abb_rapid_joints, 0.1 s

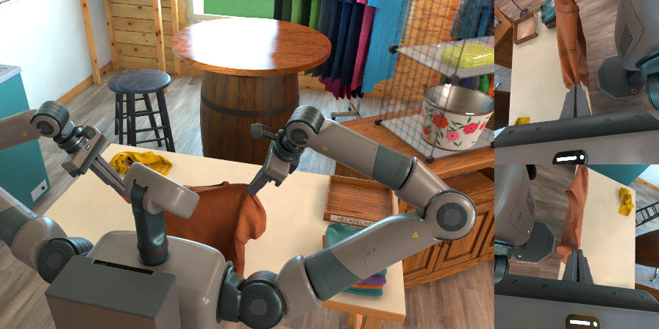R joints 147 58 -84 130 -39 79 -10, 311 -161 363, 21 45 -87, 97 0 23, 3. L joints 139 70 -80 138 -41 79 -14, 301 205 303, 20 -50 -84, -97 0 -23, 3. Torso joints 527. Base. Camera -597 -341 1045, 82 18 -55, 23 -97 2
T_ROB_R: MoveAbsJ [147.4,58.2,-84.4,129.8,-38.6,79.2,-10.1], vmax, fine, tool0;
T_ROB_R: g_MoveTo 2.8;
T_ROB_L: MoveAbsJ [138.9,70.4,-79.8,138.4,-40.7,78.7,-13.5], vmax, fine, tool0;
T_ROB_L: g_MoveTo 2.8;
Set_torso [527.3];
Set_base [0.0,0.0,0.0];

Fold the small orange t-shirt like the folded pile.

T_ROB_R: MoveAbsJ [146.1,60.8,-86.7,133.6,-40.6,76.7,-10.9], vmax, fine, tool0;
T_ROB_R: g_MoveTo 5.2;
T_ROB_L: MoveAbsJ [137.6,70.9,-83.1,142.1,-43.9,74.9,-13.2], vmax, fine, tool0;
T_ROB_L: g_MoveTo 1.2;
Set_base [0.0,0.1,0.0];
